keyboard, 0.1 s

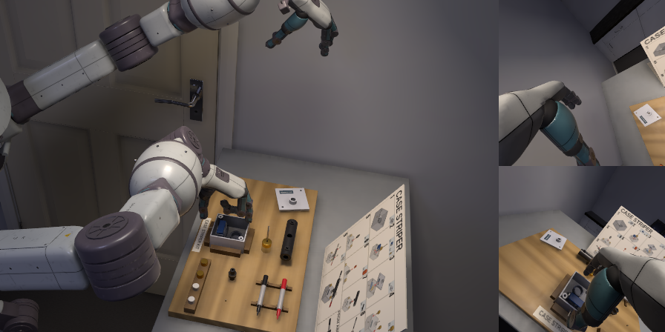R 6 1056 1104, 0 100 1, 100 0 -5, 64, tips 22 2 153, 21 118 155, 8 54 93. L 166 680 1332, -21 93 30, -97 -16 -21, 119, tips 21 14 152, 30 -130 154, 6 -130 154. Base. Camera 1157, 4 63 78, 100 -6 0

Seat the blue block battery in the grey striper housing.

R> a1 r1 s1 q4 x13 thumb 0 3 0 index 0 -4 0
